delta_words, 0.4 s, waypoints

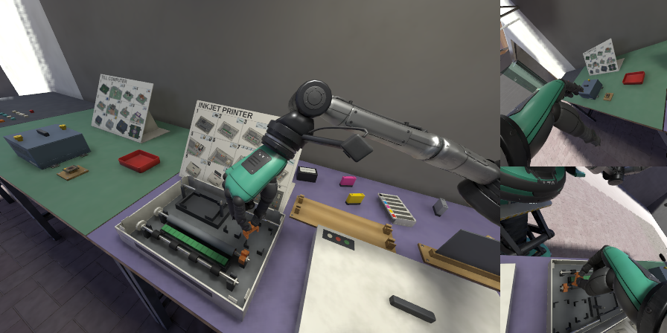R 16 261 209, 3 100 -1, -85 2 -52, 0, tips 15 38 124, 17 54 125, 6 45 63, -10 43 56, -22 42 51. L -520 66 205, -12 94 32, 32 34 -89, 96, tips 15 12 123, 21 -106 124, 4 -106 125, -13 -107 122, -28 -104 102. Base. Camera 440, 3 56 83, 100 -6 0

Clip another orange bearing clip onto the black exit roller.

R left 26 down 48 near 28 ccw 17t503509497i501490496m500499501r500500500l500500500 L right 0 B500500500
